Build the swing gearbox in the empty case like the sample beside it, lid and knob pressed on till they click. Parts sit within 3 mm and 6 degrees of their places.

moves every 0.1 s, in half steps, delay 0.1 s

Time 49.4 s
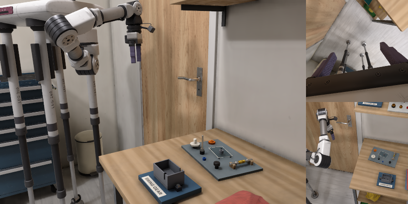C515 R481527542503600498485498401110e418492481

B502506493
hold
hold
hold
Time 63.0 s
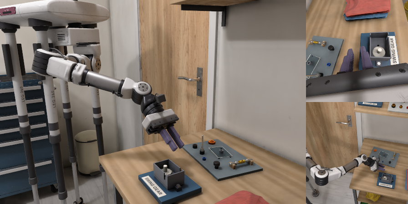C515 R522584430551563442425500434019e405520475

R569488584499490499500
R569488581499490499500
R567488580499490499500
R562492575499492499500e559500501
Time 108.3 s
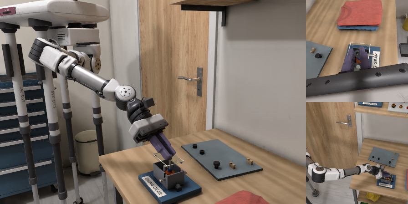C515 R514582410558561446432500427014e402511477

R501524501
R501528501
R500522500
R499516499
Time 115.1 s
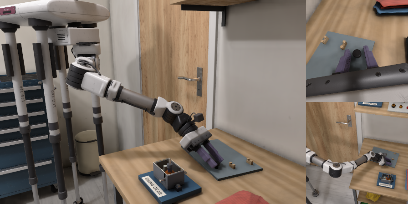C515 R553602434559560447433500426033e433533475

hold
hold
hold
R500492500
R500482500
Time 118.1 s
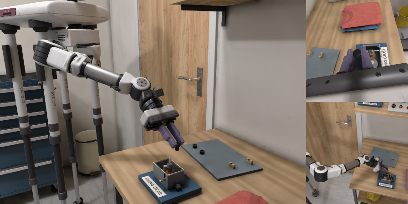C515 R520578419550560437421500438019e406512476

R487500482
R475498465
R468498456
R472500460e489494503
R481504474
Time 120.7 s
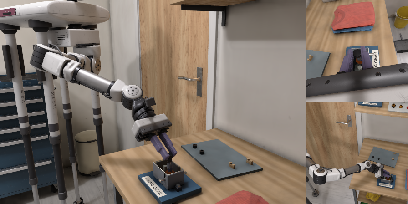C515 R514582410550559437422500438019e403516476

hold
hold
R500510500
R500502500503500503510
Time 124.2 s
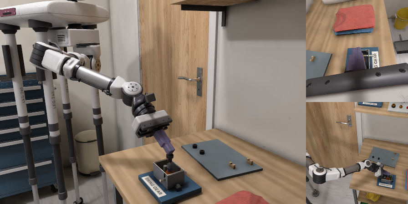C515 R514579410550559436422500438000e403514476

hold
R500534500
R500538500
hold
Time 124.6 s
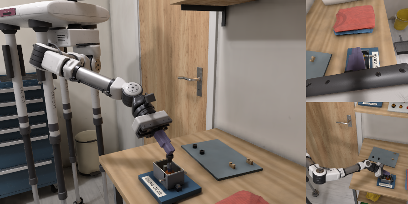C515 R514579410550558436422500438000e403515476

hold
R497512500e506482503
R494484503507502504540e502464507
R484450517506500503540e485440516
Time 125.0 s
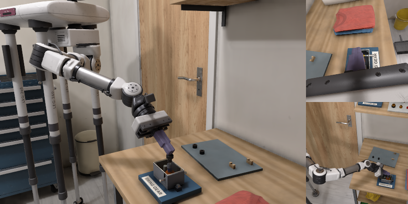C515 R514580411550559436421500438000e403515476

R471416539501500501540e458438524
R458408556499500501540e436454527
R456420558500500500540e430482525
R465448546501500501540e444494519
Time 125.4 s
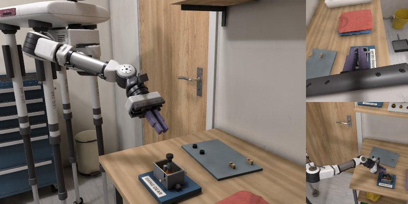C515 R507564419550560437421500438016e396505480

R474474533501500501540e464498512
R486492517500500500540e482496508
R496500504500500500528
hold
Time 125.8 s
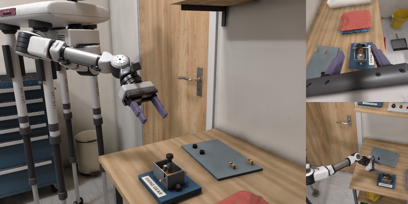C515 R503559424549560437421500438074e387504483

hold
hold
hold
hold
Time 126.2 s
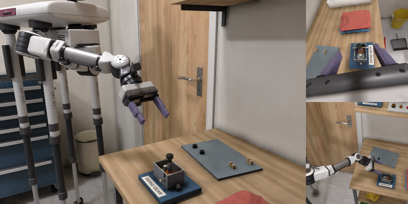C515 R503559424549560437421500438080e387504483

hold
hold
hold
hold
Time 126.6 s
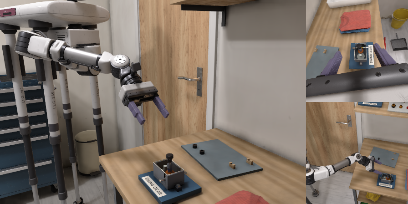C515 R503559424549560437421500438080e387504483

done
